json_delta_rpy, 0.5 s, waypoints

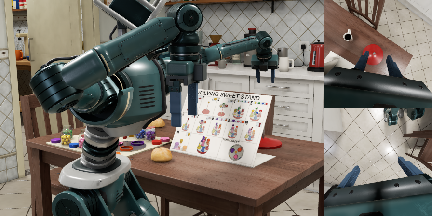R 339 -362 371, -1 0 -100, 0 100 0, 110. L 358 795 305, 0 50 -87, 100 1 0, 50. Base. Camera 638 -1323 575, -34 92 -18, 94 34 -2

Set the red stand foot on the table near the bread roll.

{"left": {"position": {"x": -10.6, "y": 29.7, "z": -46.3}, "rotation": {"roll": 3.6, "pitch": 0.0, "yaw": -9.2}}}
